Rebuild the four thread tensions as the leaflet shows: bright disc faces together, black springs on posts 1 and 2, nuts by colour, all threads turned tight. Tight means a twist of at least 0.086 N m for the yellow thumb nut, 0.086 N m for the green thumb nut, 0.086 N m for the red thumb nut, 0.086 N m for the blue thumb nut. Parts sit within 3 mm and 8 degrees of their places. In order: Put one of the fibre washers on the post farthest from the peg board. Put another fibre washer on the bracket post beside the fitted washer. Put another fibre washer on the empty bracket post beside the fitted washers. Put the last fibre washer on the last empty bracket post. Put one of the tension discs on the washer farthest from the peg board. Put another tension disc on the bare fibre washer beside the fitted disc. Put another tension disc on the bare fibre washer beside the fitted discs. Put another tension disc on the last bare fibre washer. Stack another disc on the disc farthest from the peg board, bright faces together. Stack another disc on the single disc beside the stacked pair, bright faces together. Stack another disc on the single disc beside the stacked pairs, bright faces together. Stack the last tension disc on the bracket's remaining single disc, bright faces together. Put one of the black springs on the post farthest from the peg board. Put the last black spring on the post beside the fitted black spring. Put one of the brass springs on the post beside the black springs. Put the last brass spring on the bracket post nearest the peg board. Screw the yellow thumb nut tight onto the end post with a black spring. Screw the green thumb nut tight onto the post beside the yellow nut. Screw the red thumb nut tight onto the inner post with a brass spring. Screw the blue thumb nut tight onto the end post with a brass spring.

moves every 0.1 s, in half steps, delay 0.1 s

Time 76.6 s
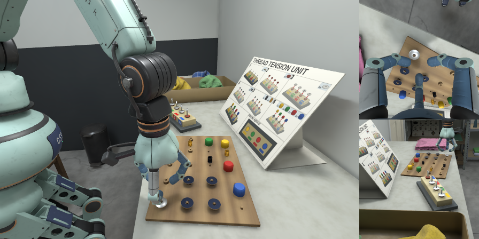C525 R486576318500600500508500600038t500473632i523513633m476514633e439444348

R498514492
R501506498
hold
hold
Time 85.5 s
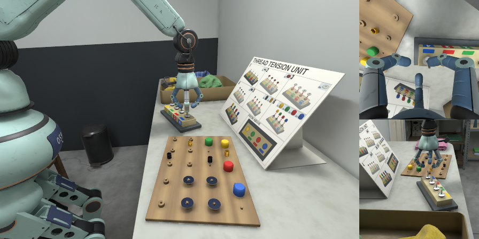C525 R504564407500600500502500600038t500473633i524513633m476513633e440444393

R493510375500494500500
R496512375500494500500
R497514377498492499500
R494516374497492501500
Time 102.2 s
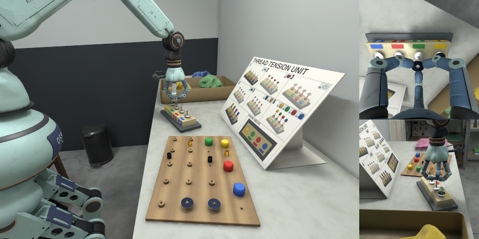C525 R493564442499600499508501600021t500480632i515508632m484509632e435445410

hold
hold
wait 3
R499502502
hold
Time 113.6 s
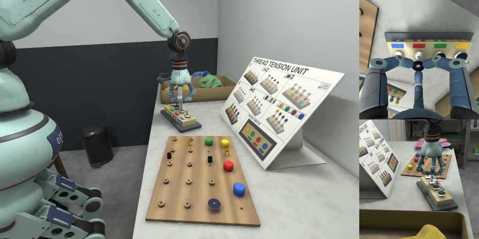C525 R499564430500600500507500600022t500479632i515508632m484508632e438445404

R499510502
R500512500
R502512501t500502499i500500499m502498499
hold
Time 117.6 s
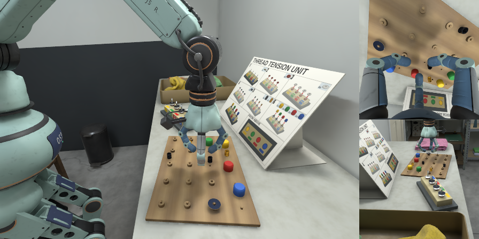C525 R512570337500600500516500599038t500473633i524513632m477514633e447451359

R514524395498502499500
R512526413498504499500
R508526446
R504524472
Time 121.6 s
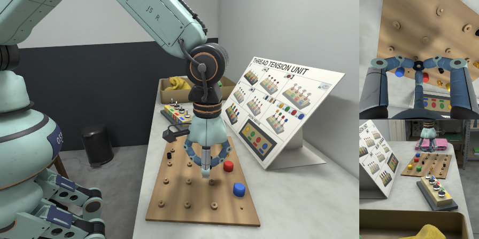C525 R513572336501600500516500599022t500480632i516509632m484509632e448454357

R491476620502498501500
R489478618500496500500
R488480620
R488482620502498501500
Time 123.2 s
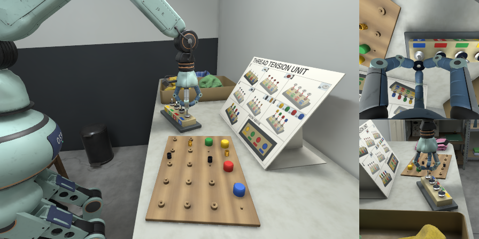C525 R505564417500600500508500600022t500480632i517509632m485509632e441446398

hold
hold
Rm503497499
hold
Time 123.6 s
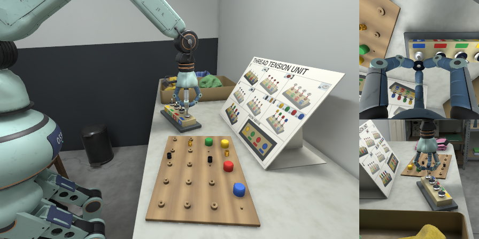C525 R505564417500600501508499600022t500480632i517509632m485509632e441446397

hold
R500502500
R499504502
R499504502
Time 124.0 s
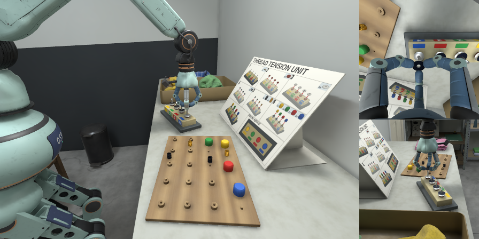C525 R505565417500600501508499600022t500480632i516509632m485509633e441446397

R500506500
R500510500
R502510501
R502506501
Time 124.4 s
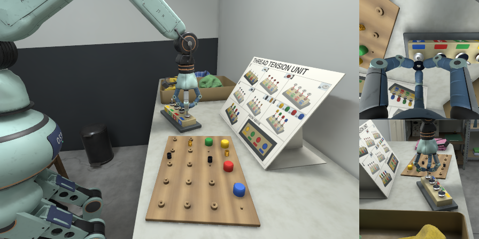C525 R505566417500600501508499600022t500480632i516509632m485509633e441447398

hold
hold
R502508501
R502518501
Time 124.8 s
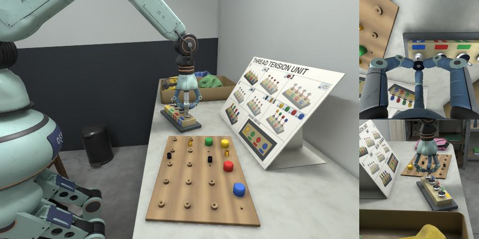C525 R505567417500600501508499600022t500480632i517508632m485508633e442448398

R502524501
R502526501
R502518501t500502498i497499498m502498498
R500510500t500502499i498499499m501498499
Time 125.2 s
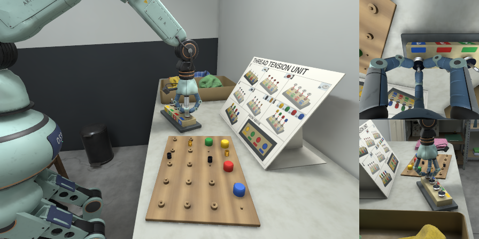C525 R505572417499600501508499600022t500479632i517508632m485508633e443451398

hold
Ri498500499
R502502501
hold
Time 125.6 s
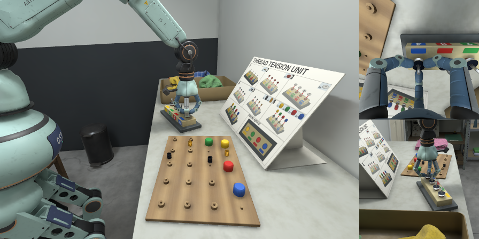C525 R505573417500600501508499600022t500479632i517508632m485508633e444451398

Rt500502499m501499499
Rt500501500i499500500m500499500
Rt500499500i501501500m499501500
Rt500497500i503502500m497502500
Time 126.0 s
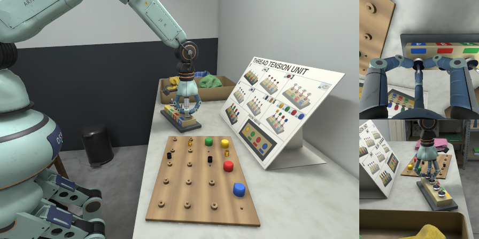C525 R505573417500600501508499600022t500479632i517508632m485508633e444451398

R501498498t500494500i505503500m495503500
R500488500t500493500i507505500m492505500
R500472500498500499500t500497500i504504500m494504500
R498450499
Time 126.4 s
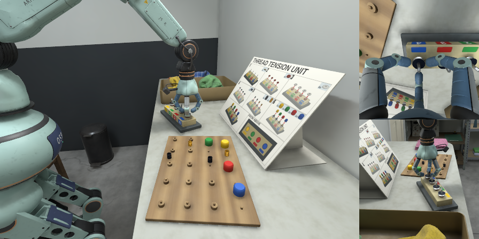C525 R505571417500600500508500600035t500473632i522512632m479512632e443451398

R498436499
R500444500
R500464500
R500482500
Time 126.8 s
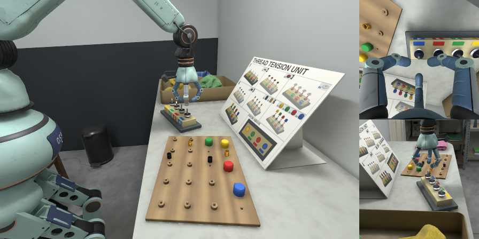C525 R505558417501600500508500600038t500473632i523513632m477513633e438443397

hold
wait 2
Rt500498502i502501502m498501502
Rt500487510i512507510m488507510
Rt500468516i529517516m471517516
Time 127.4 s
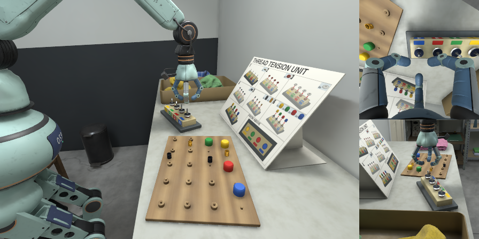C525 R505558417500600500508500600041t500471634i524514634m475514634e438443397

Rt500456512i539522512m462522512
Rt500464505i534520504m466520504
Rt500476498i521512498m479512498
hold
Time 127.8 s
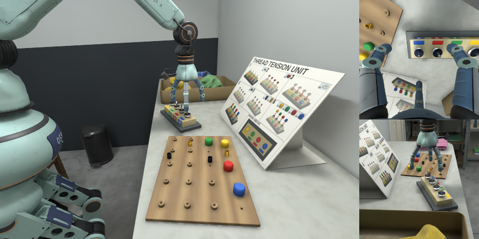C525 R505558417500600500508500600139t500423648i568539648m432539648e438443397

hold
hold
R500494500500502500500t500512500i490494500m510494500
R498490496500506500500t500514500
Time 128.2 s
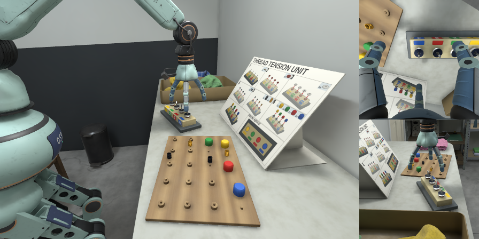C525 R505558417500600500508500600142t500419646i570540647m430540647e438443397

R496490483500510500500i490495500m509495500
R492494471500512500500t500507499i491495499m509495499
R487498454500512500500t500505500i491495500m509495500
R481506441500512500500t500505500i490494500m509495500
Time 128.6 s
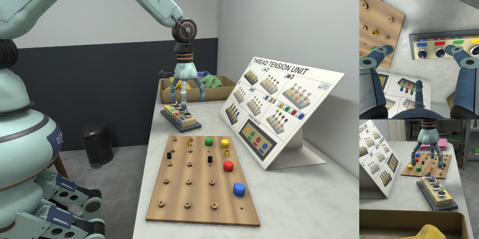C525 R504556412500600500515500599114t500434646i556532647m444532647e437440395

R477510431500512500500t500506500i490494500m510494500
R475516423499512502500t500507500i490494500m510494500
R476518419500512500500t500508500i490494500m510494500
R475520420500512500500t500508500i490494500m510494500
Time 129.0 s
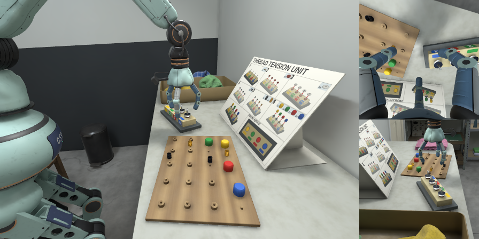C525 R499559397500600500525500597091t500442646i544525647m455526647e436437388

R475522420499512502500t500508500i490494500m510494500
R476524419497512501500t500508500i489494500m510494500
R475526420498512499500t500511500i489494500m511494500
R473526422500512500500t500512500i489494500m511494500
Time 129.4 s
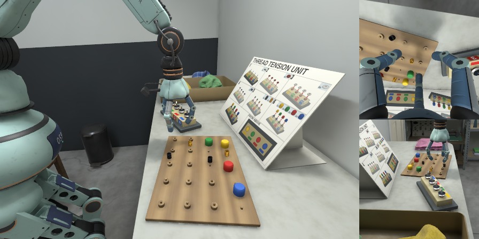C525 R493564379500600500533500594066t500452646i532518647m467519647e436435381

R476528426500512500500t500512500i489494500m511494500
R480530433500512500500t500512500i490494500m511494500
R484528450499512502500t500512500i495497500m505497500
R487528464497510501500t500512500i496498499m504497499
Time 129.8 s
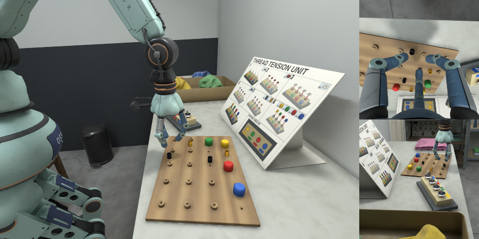C525 R488570363500600501542499591036t500468647i520512647m480512647e437436373

R494522480498508499500t500504500i498498499m503498499
R499516494500508500500t500502498i493496497m507496497
R500510500t500505500i499500500m501500500
Rt500504499i498499499m502499499
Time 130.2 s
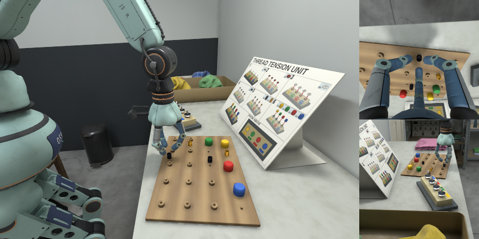C525 R487574360500600500548500588024t500475646i515509645m485509645e439439370

R500502500t500505499i496498498m504498498
Rt500501501i502501501m498501501
Rt500501500i499499500m501499500
Rt500503499i497498499m503498499
Rt500500501i503501501m498501501
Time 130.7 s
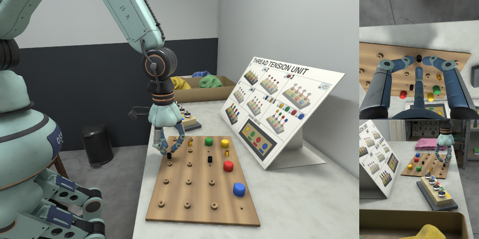C525 R487575360500600500548500588019t500480646i514508645m485508645e440439370

Rt500499501
hold
hold
R503508499
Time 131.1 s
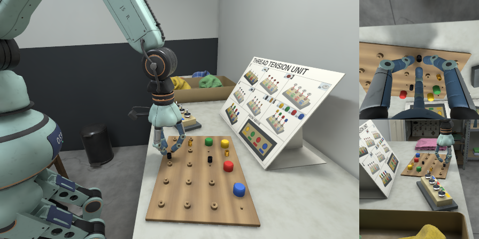C525 R487575360500600500548500588023t500480646i517509646m484509646e440439370

R504518500
R503524502
R502524501
R500518500
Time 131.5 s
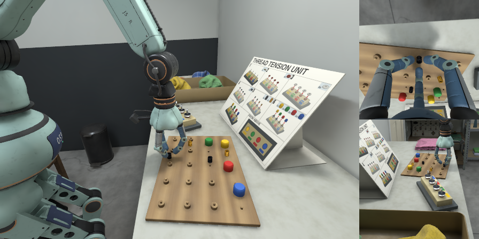C525 R488578360500600500548500588023t500480646i517510646m483509646e442442370

R500510500
R500504500
hold
hold
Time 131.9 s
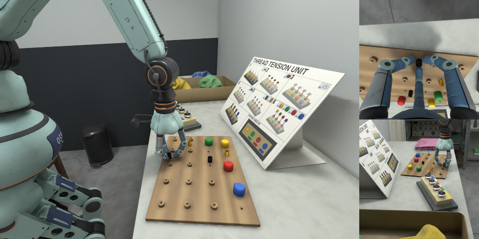C525 R488581360500600500548500588023t500480646i517510646m483509646e443444369

Rt500505500i496498500m504498500
hold
Rt500505500i496498500m504498500
Rt500505500i496498500m504498500
Rt500505500i496498500m504498500
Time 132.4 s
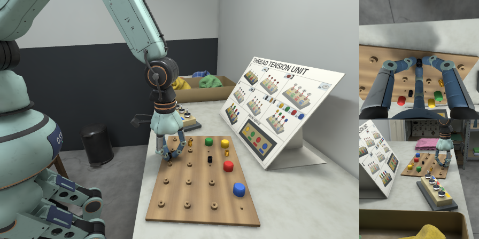C525 R488581360500600500548500588013t500486647i513507647m487507647e443444369

Rt500501500i498499500m502499500
Rt500502498i496498497m504497497
Rt500504497i494497496m506496496
R500494500i495497497
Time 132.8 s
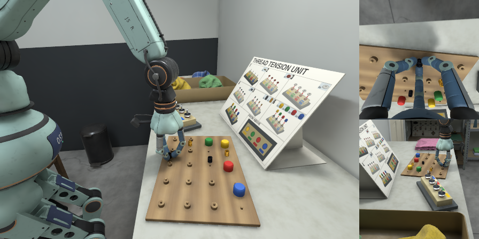C525 R488581360500600500548500588011t500487647i512507646m488507647e443444369

R500482500
R499472509500498500500
R500468523500496500500m505498498
R499468551500492500500
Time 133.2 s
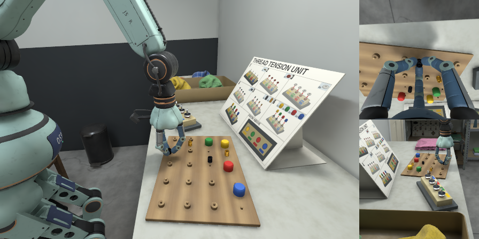C525 R488576361500600500547500588011t500487646i512507646m489506646e441441370

R499468580500488500500
R501466604500486500500
R499468615500488500500
R500470620500486500500
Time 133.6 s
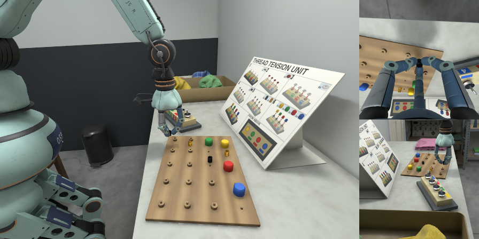C525 R488569380500600499539500592011t500487646i512507646m489507646e437436379

R501472623502486501500
R499474622502486501500
R497476621502486501500
R500476625502486501500
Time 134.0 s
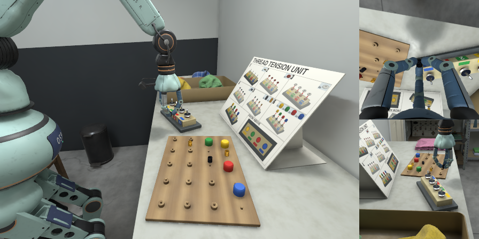C525 R487563407500600499529501596011t500487646i512507646m489507646e432434392

R501478626502486501500i496497498m505496497
R500480625500486500500
R499482622501486498500
R499488615503486499500
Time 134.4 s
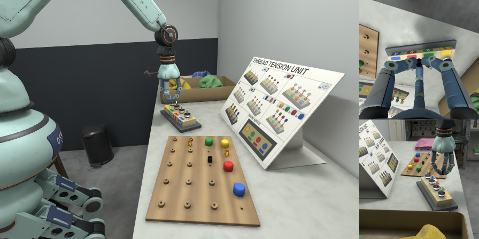C525 R487558435500600499518501598011t500487646i512507646m489507646e430436404

R500496594502488501500i496498498m504495497
R501504567502488501500
R500512538503490499500
R500514514501494498500
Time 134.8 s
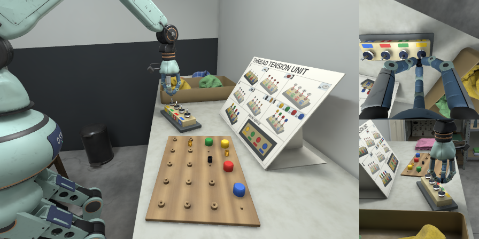C525 R487558453500600499509501600011t500487646i512507646m489507646e430442413

R500510504500498500500
hold
hold
hold
hold
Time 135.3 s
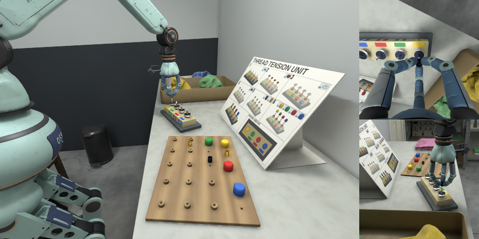C525 R487560454500600500507500600011t500487646i512507646m489507646e430444415

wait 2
R502502501
R503504499
R501506498
R500506500
R502508501
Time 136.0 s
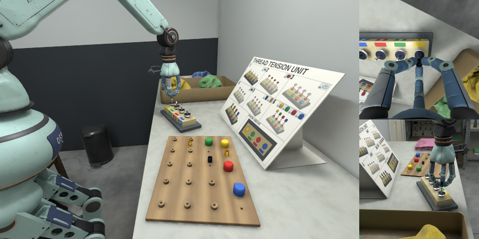C525 R487560454500600500507500600011t500487646i512507646m489507646e431444415

R503510502
hold
hold
R500500500
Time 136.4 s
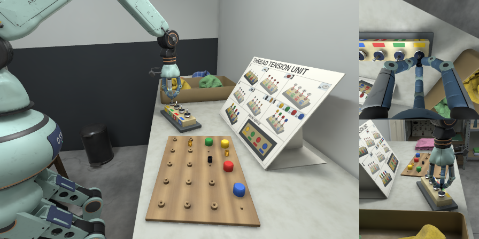C525 R488562454500600499507501600011t500487646i512507646m489507646e431445415

hold
R500504500
R500516500i497497499m503495498
R500528500
R500524500
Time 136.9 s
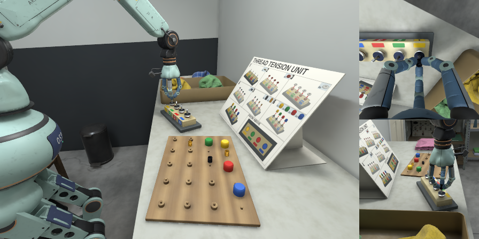C525 R487564454500600500507500600011t500487646i512507646m489507646e432446416

R500514500
hold
hold
hold
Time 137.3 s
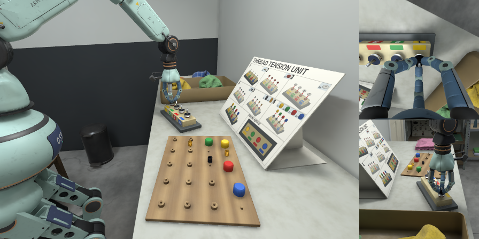C525 R487567454500600500507500600011t500487646i512506646m488506646e433448416

Rt500502499i499499499m502498499
Rt500501500i499500500m501500500
R500500500500498500500t500498500i502501500m498501500
R500498500t500496500i504502500m496502500
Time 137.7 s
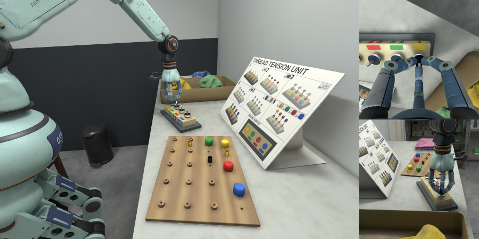C525 R487567454500600500507500600012t500486646i512507646m488506647e433448416

R500488500t500495500i504502500m496502500
R499474497i504502500
R501458491502496501500m498502500
R504452482502490501500
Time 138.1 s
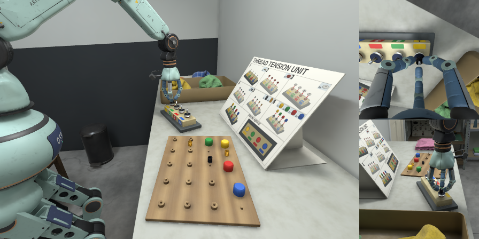C525 R487563454500600500506500600021t500481647i516509646m484509647e431445415

R515462453500482500500i501501500
R525476423500474500500
R532492400500472500500
R537502384500472500500
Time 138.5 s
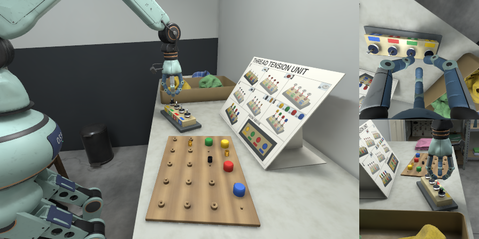C525 R490556444500600501493499600023t500480647i517510646m483510647e431440409

R538508382500474500500
R538512380498474499500
R537516381498472499500
R538516382498472499500
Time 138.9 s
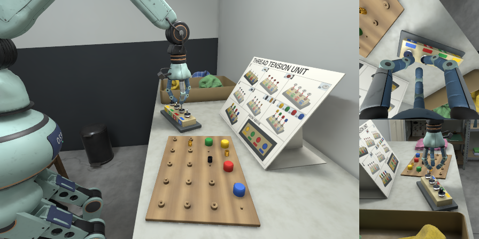C525 R499558418500600501473499596024t500480647i517510646m483510647e435439397

R538518382498474499500
R536520383500474500500
R537524381500472500500
R538524380498472499500
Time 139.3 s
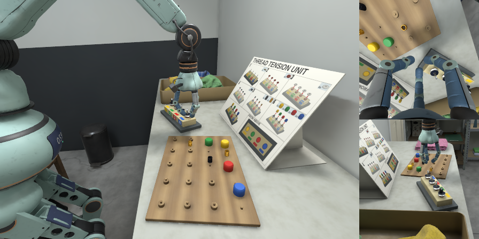C525 R508562389500600501451499587024t500480647i517510646m483510647e443444382

R537526384498472499500
R535528388498474499500
R532532400498474499500
R526532417498474499500
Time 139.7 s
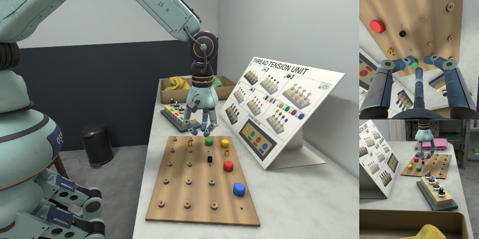C525 R516568363499600501434499575024t500480647i517510646m483510647e449453370

R517530447498478499500
R508524476499484497500
R503516492
R501506498
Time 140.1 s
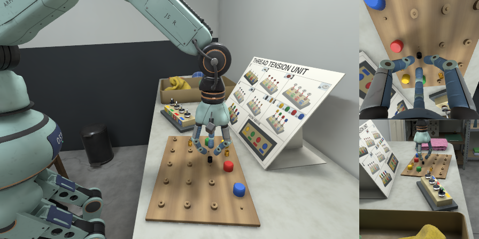C525 R519574354500600501424499565024t500480647i517510646m483510647e451458366

hold
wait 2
R500502500
hold
hold
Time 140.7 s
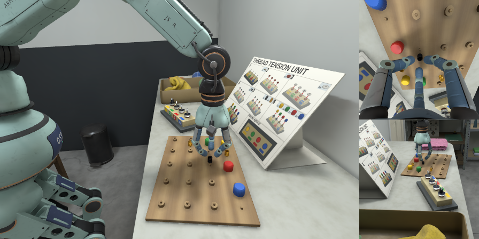C525 R520575353500600500424500565024t500480647i517510646m483510647e452459365

hold
R497508501
R496516500
R497524501
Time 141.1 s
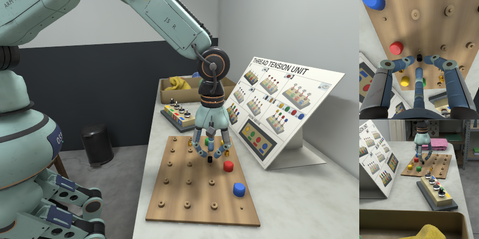C525 R519576353500600500424500565024t500480647i517510646m483510647e452459365

R500526500
R500520500
R500510500
hold
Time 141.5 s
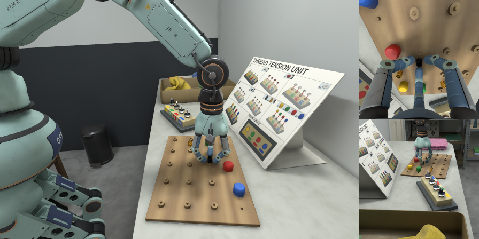C525 R519581353500600500424500565024t500480647i517510646m483510647e453462365

R500502500
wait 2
Rt500505500i496498500m504497500
hold
Rt500505500i496498500m504497500
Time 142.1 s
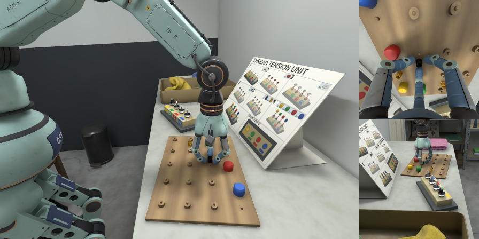C525 R519581353500600500424500565022t500481647i517510646m484509647e453462365

Rt500505500i496497500m505498500
Rt500505500i496497500m505498500
Rt500501500i498499500m505498500
Rt500503498i496498497m504497497
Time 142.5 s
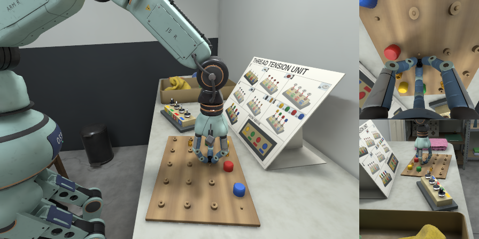C525 R519581353500600500424500565012t500487647i513507647m488507648e453462365

Rt500505497i494496496m506496496
R500498500m505497496
R500488500i495497497
R498476503t500504498
